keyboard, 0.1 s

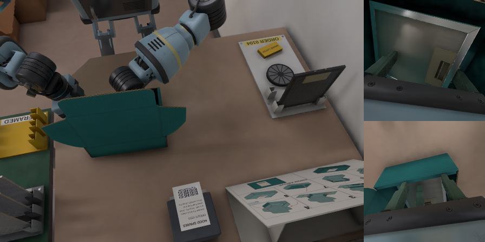R -295 704 434, 27 96 4, -16 0 99, 70. L -167 765 427, -11 99 -1, 98 12 16, 110. Base. Camera 799, 0 87 50, 100 0 0

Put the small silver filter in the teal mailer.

L> d1 f1 l2
